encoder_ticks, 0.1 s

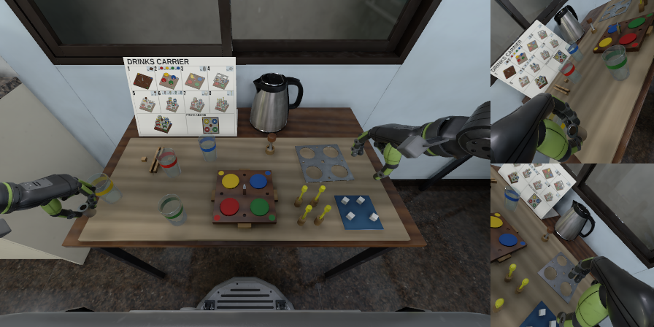R joints 76 87 -69 133 74 -64 35, 389 -297 218, 1 0 -100, 97 25 1, 60, tips 15 9 124, 24 84 125, 6 84 125, -10 41 66, -22 39 59. L joints 86 110 -100 123 98 -42 -24, 317 413 124, 1 0 -100, -87 50 -1, 17, tips 15 -29 124, 24 -60 126, 6 -62 125, -10 -42 56, -22 -42 51. Torso joints 383. Base. Head 0 52. Camera 95 0 586, 62 0 -78, 0 -100 0
2913,3039,1268,3565,2889,1315,2449,60,15,9,124,24,84,125,6,84,125,-10,41,66,-22,39,59,3021,3299,914,3445,3164,1568,1772,17,15,-29,124,24,-60,126,6,-62,125,-10,-42,56,-22,-42,51,383,0,0,2048,2047,2635

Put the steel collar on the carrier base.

2913,3039,1268,3564,2888,1316,2449,60,15,9,124,24,84,125,6,84,125,-10,41,66,-22,39,59,3025,3290,966,3476,3157,1524,1824,3,15,-38,122,23,-55,124,6,-57,123,-11,-42,57,-21,-42,51,383,0,0,2048,2047,2634
